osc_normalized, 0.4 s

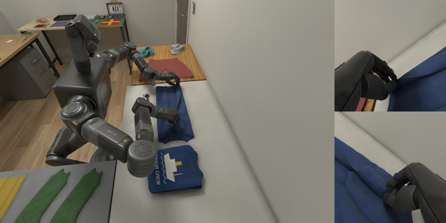R 464 -99 36, 34 0 -94, 94 0 34, 0, tips 16 43 123, 21 57 126, 4 55 124, -12 50 122, -28 53 109. L 521 249 32, 57 1 -82, -82 0 -57, 0, tips 17 -45 122, 21 -59 126, 4 -55 125, -12 -50 122, -28 -52 109. Base. Camera 403 -666 709, 3 70 -72, 100 -7 -2

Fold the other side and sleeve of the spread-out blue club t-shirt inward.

[-0.001, 0.006, 0.017, 0.009, 0.098, 0.000, 0.84, -0.008, -0.106, 0.033, 0.006, 0.069, 0.019, -0.001, 0.035, 0.013, 0.000, 0.059, 0.000, -0.007, 0.050, 0.000, -0.004, -0.006, 0.012, -0.004, 0.178, 0.001, 0.86, -0.014, 0.106, 0.033, 0.004, -0.065, 0.019, -0.002, -0.051, 0.013, 0.000, -0.056, 0.000, 0.006, -0.053, 0.000, 0.000, 0.000, 0.000]
